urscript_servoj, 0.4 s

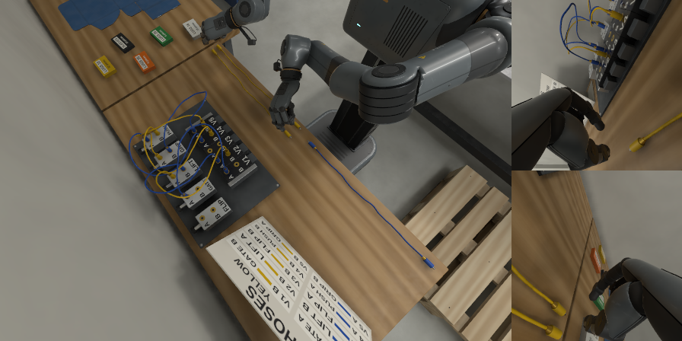R joints 24 116 -77 135 -3 -65 93, 398 -516 71, -1 -65 -76, 96 -22 18, 11, tips 17 27 123, 25 65 125, 6 44 75, -13 40 67. L joints 95 12 -103 111 64 -115 119, 422 -31 76, 4 60 -80, -97 -16 -17, 11, tips 17 -27 123, 25 -65 125, 6 -44 75, -13 -40 67. Torso joints 633. Base. Camera 729 240 754, -18 -29 -94, -78 62 -5
servoj([0.4112, 2.0202, -1.3522, 2.3513, -0.0604, -1.1293, 1.6291]) # right
rq_move(226) # right
set_thumb([0.017, 0.027, 0.123]) # right
set_index([0.025, 0.065, 0.125]) # right
set_middle([0.006, 0.044, 0.075]) # right
set_ring([-0.013, 0.040, 0.067]) # right
servoj([1.6592, 0.2161, -1.7957, 1.9399, 1.1181, -2.0147, 2.0792]) # left
rq_move(227) # left
set_thumb([0.017, -0.027, 0.123]) # left
set_index([0.025, -0.065, 0.125]) # left
set_middle([0.006, -0.044, 0.075]) # left
set_ring([-0.013, -0.040, 0.067]) # left
set_torso([0.633])
set_base([0.000, 0.000, 0.0000])

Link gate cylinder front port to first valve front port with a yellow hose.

rq_move(225) # right
set_index([0.025, 0.066, 0.124]) # right
set_ring([-0.013, 0.040, 0.068]) # right
servoj([1.6951, 0.1638, -1.8194, 1.9107, 1.1756, -2.0146, 2.0706]) # left
rq_move(226) # left
set_thumb([0.017, -0.027, 0.124]) # left
set_index([0.025, -0.064, 0.125]) # left
set_ring([-0.013, -0.040, 0.066]) # left
set_base([0.000, 0.000, -0.0002])
